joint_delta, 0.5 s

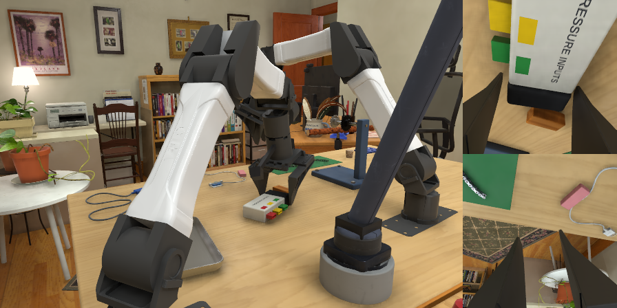R joints 7 33 64 60 89 -14, 528 -248 111, 38 7 -92, -36 93 -8, 40. L joints 60 42 68 55 87 -10, 293 -105 22, 8 -24 -97, 94 34 0, 75. Camera -258 380 297, 81 -54 -22, -55 -83 -2

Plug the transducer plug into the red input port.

L500501505494500502473
